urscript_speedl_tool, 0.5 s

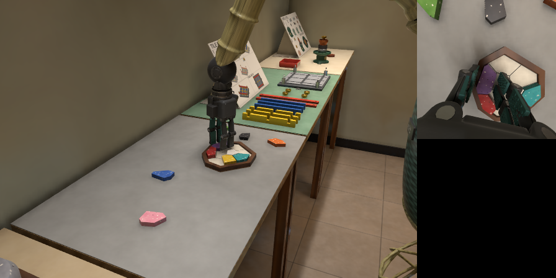R 38 482 1037, 0 100 0, 61 0 -79, 42. Camera 517, 0 42 91, 100 1 0

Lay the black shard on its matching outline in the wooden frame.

speedl(in_tool([0.002, 0.001, -0.027, 0.00, 0.00, 0.03]), a=5)
rq_move(165)
